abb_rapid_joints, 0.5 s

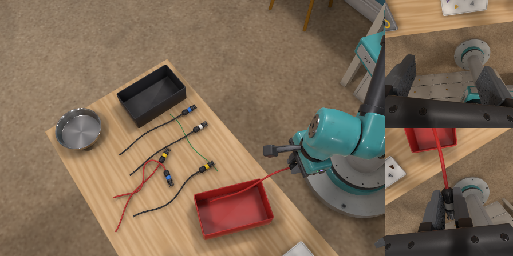R joints -42 55 78 -27 60 59, 633 179 226, 15 -6 -99, -5 -100 5, 16. L joints 8 20 92 -22 66 1, 573 463 318, 0 0 -100, 0 -100 0, 94. Camera 943 425 1084, -10 -44 -89, -95 31 -5
T_ROB_R: MoveAbsJ [-41.8,55.3,77.6,-27.0,59.8,59.2], vmax, fine, tool0;
T_ROB_R: g_MoveTo 16.4;
T_ROB_L: MoveAbsJ [8.0,20.1,92.1,-21.7,66.5,0.5], vmax, fine, tool0;
T_ROB_L: g_MoveTo 94.0;

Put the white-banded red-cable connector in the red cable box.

T_ROB_R: MoveAbsJ [-37.9,66.7,60.3,-26.2,68.5,58.1], vmax, fine, tool0;
T_ROB_R: g_MoveTo 0.0;
T_ROB_L: MoveAbsJ [7.9,20.1,92.1,-21.7,66.5,0.5], vmax, fine, tool0;
